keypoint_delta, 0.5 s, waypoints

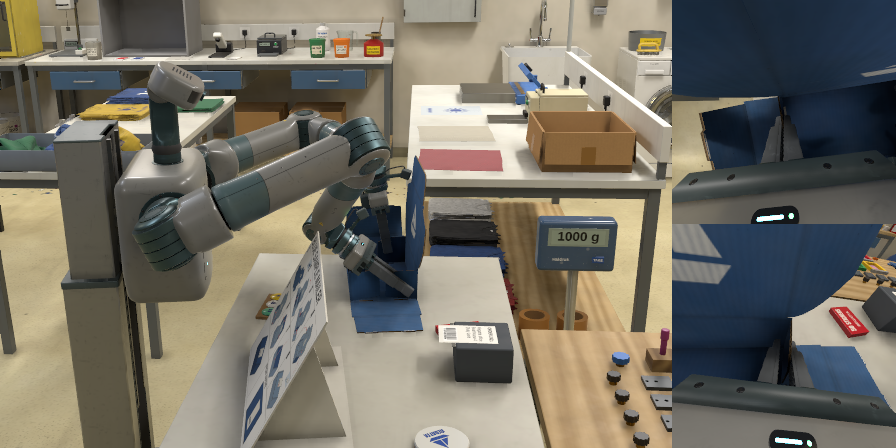R 158 788 1804, 80 58 -17, -18 -3 -98, 14. L 123 770 2036, 18 98 2, 2 1 -100, 2. Base. Camera 1617, -1 33 95, 100 2 0

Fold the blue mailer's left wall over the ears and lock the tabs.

R500501500498499486503500514 L499500500502500505502500496 B500500499
